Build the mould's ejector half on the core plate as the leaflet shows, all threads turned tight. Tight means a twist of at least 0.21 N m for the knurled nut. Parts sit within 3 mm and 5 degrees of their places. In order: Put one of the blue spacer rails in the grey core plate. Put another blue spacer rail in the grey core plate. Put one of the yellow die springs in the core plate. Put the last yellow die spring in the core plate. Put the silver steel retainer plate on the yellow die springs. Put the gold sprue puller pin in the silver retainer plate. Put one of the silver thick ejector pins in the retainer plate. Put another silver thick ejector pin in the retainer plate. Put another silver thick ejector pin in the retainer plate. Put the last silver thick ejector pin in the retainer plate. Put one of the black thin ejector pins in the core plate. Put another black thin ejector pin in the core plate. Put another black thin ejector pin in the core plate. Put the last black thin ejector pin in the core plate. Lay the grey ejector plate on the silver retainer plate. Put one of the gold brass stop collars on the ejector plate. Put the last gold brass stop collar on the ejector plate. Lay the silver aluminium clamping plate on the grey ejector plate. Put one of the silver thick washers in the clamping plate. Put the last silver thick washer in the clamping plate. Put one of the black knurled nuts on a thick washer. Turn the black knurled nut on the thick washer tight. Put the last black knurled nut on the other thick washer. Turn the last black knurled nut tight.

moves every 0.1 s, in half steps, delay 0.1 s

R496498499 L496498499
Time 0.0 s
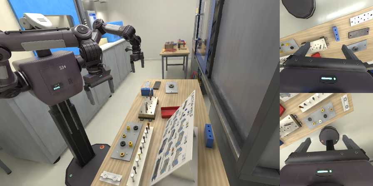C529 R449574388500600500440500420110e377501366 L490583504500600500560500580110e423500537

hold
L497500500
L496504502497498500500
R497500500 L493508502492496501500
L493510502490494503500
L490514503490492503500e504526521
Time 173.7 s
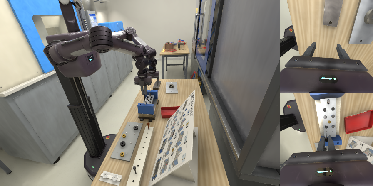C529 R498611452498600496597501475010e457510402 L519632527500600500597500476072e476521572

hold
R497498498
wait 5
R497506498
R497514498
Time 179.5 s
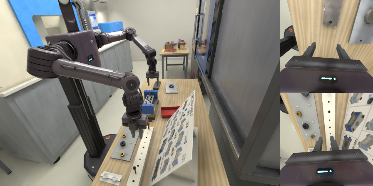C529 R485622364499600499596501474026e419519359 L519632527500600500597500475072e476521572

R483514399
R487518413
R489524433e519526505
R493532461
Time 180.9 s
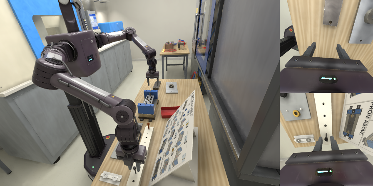C529 R481634335500600500596500473026e420528360 L519632527500600500597500475072e476521572

hold
R498496506
hold
hold
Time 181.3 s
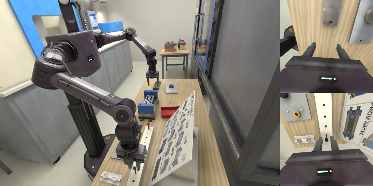C529 R481634336500600500596500473026e420528359 L519632527500600500597500475072e476521572

R499498502500500500474
hold
hold
hold
hold
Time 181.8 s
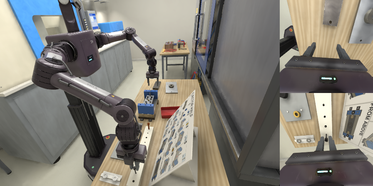C529 R481634336500600500596500473011e420528360 L519632527500600500597500475072e476521572

hold
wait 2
R496482502
R498462503
R499438504
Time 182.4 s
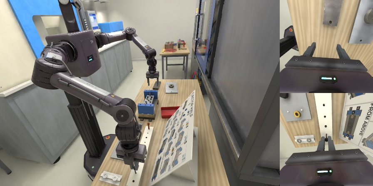C529 R481633336499600500596500473010e419527359 L519632527500600500597500475072e476521572

R498420509
R500420526
R505434548500500500500
R513456574
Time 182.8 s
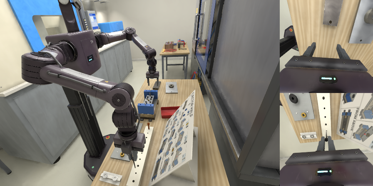C529 R482618338500600500596500473010e414521357 L519632527500600500597500475072e476521572

R516472592e515486507
R520478600499498502500e527488511
R519480602e534492515
R519482602e538490517
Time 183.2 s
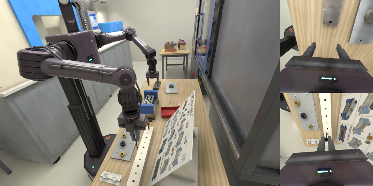C529 R486610357500600499596500473010e415518358 L519632527500600500597500475072e476521572

R519482602500500500500e544480522
R516482602e546476526
R519482602e552482531
R517482601497498500500e554476538
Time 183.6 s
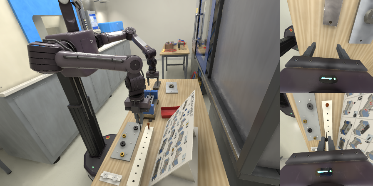C529 R490606379499600499596500473010e423514362 L519632527500600500597500475072e476521572

R519480602e558476543
R519480602e557476548
R518482599e556474552
R518482599e556480558
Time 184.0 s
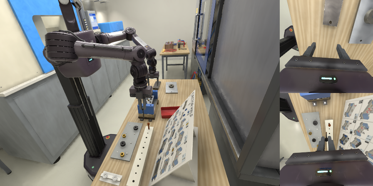C529 R495602402499600497597500474010e434509370 L519632527500600500597500475072e476521572

R517482601e555486562
R517482601500498500500e552476572
R520484597e550482575
R518494596500500500500e548500574
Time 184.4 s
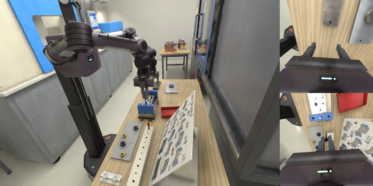C529 R500599424499600497597500475010e445503384 L519632527500600500597500475072e476521572

R516512592500500500500e547512576
R513530580e542524569
R510542564500498500500
R505544539
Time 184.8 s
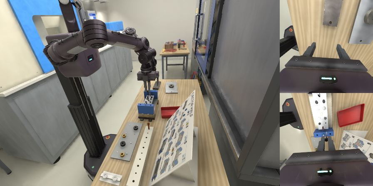C529 R504601445498600496597501475010e455505399 L519632527500600500597500475072e476521572

R502540517
R499528504
R496516499
R497506498
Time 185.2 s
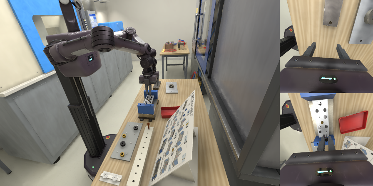C529 R505610451498600496597501476010e458510405 L519633527500600500597500475072e476521572

hold
hold
hold
hold
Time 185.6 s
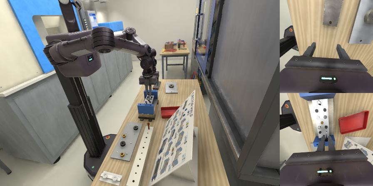C529 R505611451498600496597501476010e459511405 L519632527500600500597500475072e476521572

hold
hold
R495500496
R497500495
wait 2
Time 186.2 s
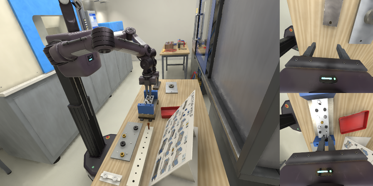C529 R505611450498600496597501476010e458511405 L519632527500600500597500475072e476521572

hold
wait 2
R497506498498502499500
R497514498
R497514498
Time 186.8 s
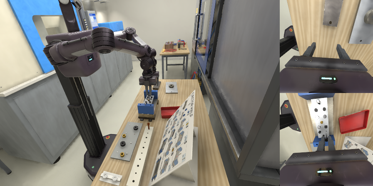C529 R505612450499600495597500475010e459511405 L519632527500600500597500475072e476521572

R497508498
R496506499
R496506499
R497506498
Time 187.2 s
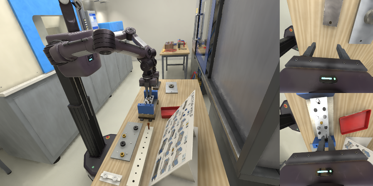C529 R505615450499600495597500475010e459513405 L519632527500600500597500475072e476521572

R497506498
hold
hold
hold
R497508498
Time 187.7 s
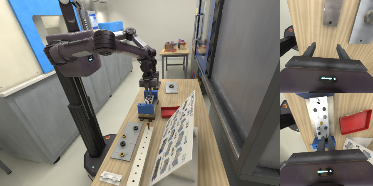C529 R505616450499600495597500475010e459514405 L519632527500600500597500475072e476521572

R497522498
R496538499
R497548498
R497548498
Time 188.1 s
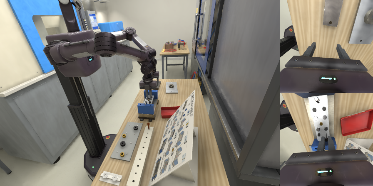C529 R505621450499600495597500475010e460517406 L519632527500600500597500475072e476521572

R497542500
R497528500
R498512499
R497504498
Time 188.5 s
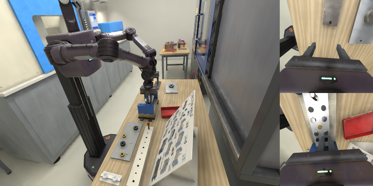C529 R505630450499600495597500475010e461523408 L519632527500600500597500475072e476521572

hold
hold
hold
R498498499
hold
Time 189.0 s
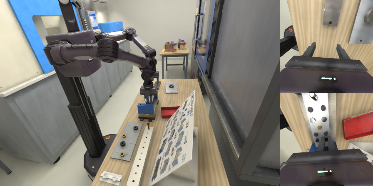C529 R505630450499600495597500475010e461523408 L519632527500600500597500475072e476521572

hold
hold
R497500498501500498516 L497498500500500500506
hold
L497498498
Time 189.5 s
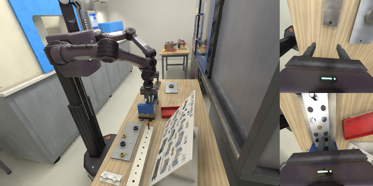C529 R505631450499600496597500475010e461523407 L519632527500600500597500475072e476521572

hold
R498498499
hold
R496492499 L499498504
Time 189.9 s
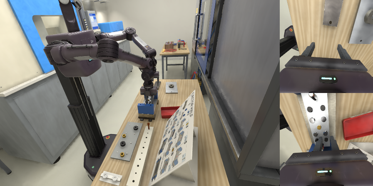C529 R506631450499600496597500475026e460523407 L519632527500600500597500475078e476521572

R496480499 L503498518
R492464497 L511498537500502500500e493512515
R484442488 L520500562500504500500e489514524
R474432474 L525502584500504500500
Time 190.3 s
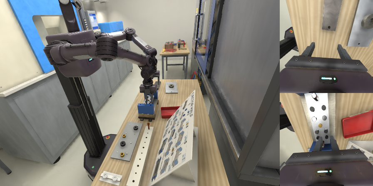C529 R505625450499600496597500475026e460521406 L521633533500600500597500474078e475522575

R458442456 L529500592500504500500
R445462441503500500500 L529502589501506498500e489518520
R438486430504500501500 L526508577
R438512430e458496434 L518518558500502500500
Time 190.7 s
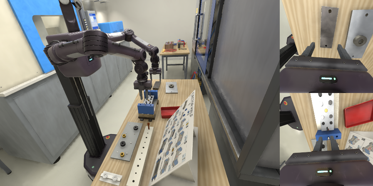C529 R495614439500600497597499475026e453513392 L528634554500600500596500471078e471524581

R441538436503500500500 L512526533500502500500
R447556445 L503530515
R450564450503500500500 L499522504
R458558456 L497512500
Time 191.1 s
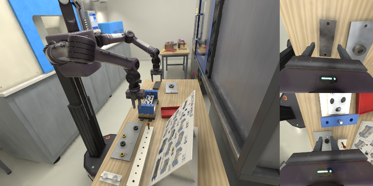C529 R483623426500600499597500475026e444515378 L531640560499600500595500470078e471527580

R469540468e479534475
R481522482e485528483
R491510493
R497502498
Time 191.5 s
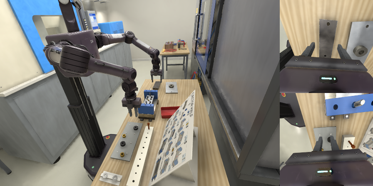C529 R477632420500600500597500475026e438522372 L531641560500600500595500470078e471528580

hold
R498498499
hold
hold
L495496496
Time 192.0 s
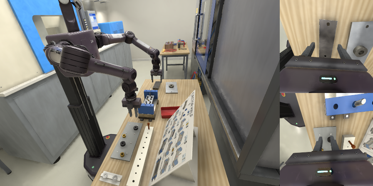C529 R478632420500600500597500475026e438522372 L531641560500600500595500470078e471528580

hold
hold
L498506499
L498516499
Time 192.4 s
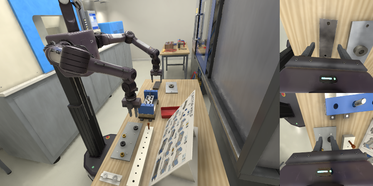C529 R478632420500600500597500475026e438522372 L530641560500600500595500470078e471528580

L497526498
L498532496
L497530498
L496520499
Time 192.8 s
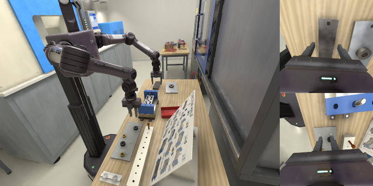C529 R478632420500600500597500475026e438522372 L531647560500600500595500470078e473532578

hold
L498500499
hold
hold
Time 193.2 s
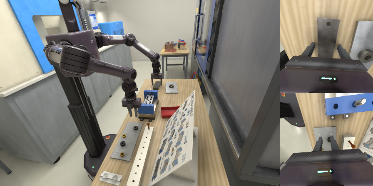C529 R478632420500600500597500475026e438522372 L531650560500600500595500470078e473534577

L497498500500500500460
L497498500500500500460
L496498499500500500460
hold
L497496500
L497496500501500498460
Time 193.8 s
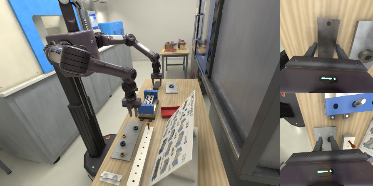C529 R478632420500600500597500475026e438522372 L530650560500600500595500470058e473534577

L497496500501500498490
L497496500500500500490
L497496500500500500490
hold
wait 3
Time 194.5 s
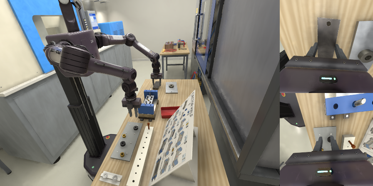C529 R478632420500600500597500475026e438522372 L530650560500600500595500470058e473534577

L498482496
L497466490
L497444472
L492424453
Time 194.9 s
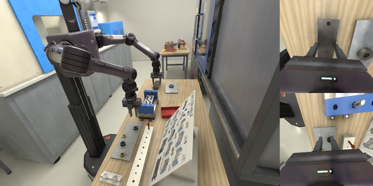C529 R478632420500600499597500475026e438522372 L530646559499600500595500470058e472532578

L489424430501498498500
L490432413e516472477
L488440406e521474468
L489440407e520478465
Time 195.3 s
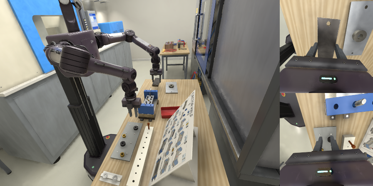C529 R477632420500600499597500475026e438522371 L529632543500600500596500471058e473525578

L489440407500498500500e521480461
L487440408e522478456
L487440408e521480451
L487442408e522482443
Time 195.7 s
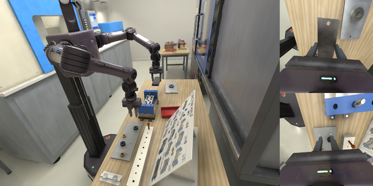C529 R478632420500600500597500475026e438522372 L527620522500600501596500472058e477520570

L487448408500498500500e520486442
L489452404e521488432
L486466402e519486421
L487474398497500500500e516480413
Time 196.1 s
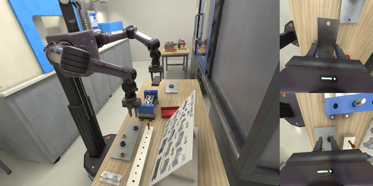C529 R478632420500600500597500475026e438522372 L524611501500600501596500473058e481517558

L487478398498498499500e511486409
L487478398e507500404
L484478398e502502402
L484480401500498500500e493496400
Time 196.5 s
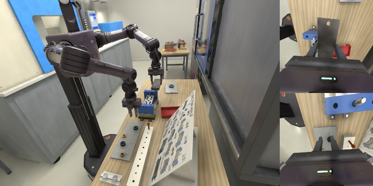C529 R478632420500600500597500475026e438522372 L522607478500600500597500474058e484514540

L487484410e486492402
L488492424e483500412
L493504451498500499500e487514439
L496516476e491522460
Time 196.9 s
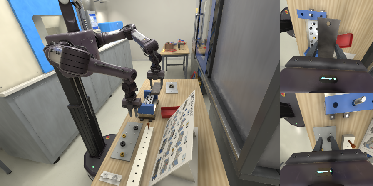C529 R478632419500600500597500475026e438522372 L520606458500600500597500475058e481513520

L498516496e497518482
L496508505e497512488
L496500505e497506490
L495496503e497504490
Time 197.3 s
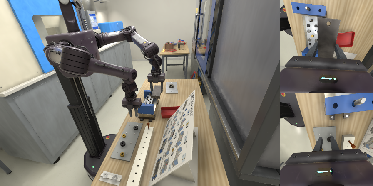C529 R478632420500600500597500475026e438522372 L520610456500600500597500475058e480517516

Le497504490
hold
hold
hold
hold
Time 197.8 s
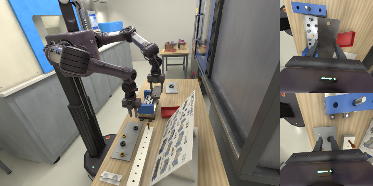C529 R478632420500600500597500475026e438522372 L520611456500600500597500475058e480517516

hold
L495492506
L495492509
hold
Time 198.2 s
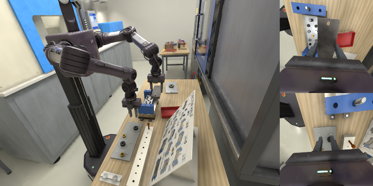C529 R478632420500600500597500475026e438522372 L520611456500600500597500475058e481517516

L498492506
hold
hold
hold
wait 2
